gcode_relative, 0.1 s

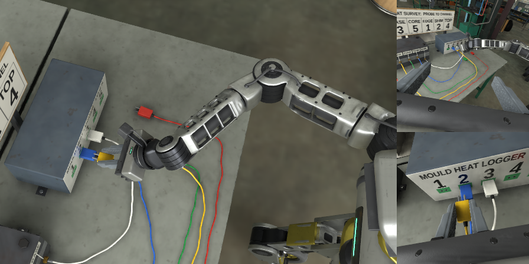R 654 -96 85, 76 2 -65, 3 -100 0, 24. L 266 298 373, 63 -70 -33, -74 -67 1, 110. Camera 460 249 1108, -1 -42 -91, -97 -23 11

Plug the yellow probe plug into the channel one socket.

T1 G91 G1 X5.9 Y9.5 Z-5.7 A0.0 B0.0 C0.0 S0.0
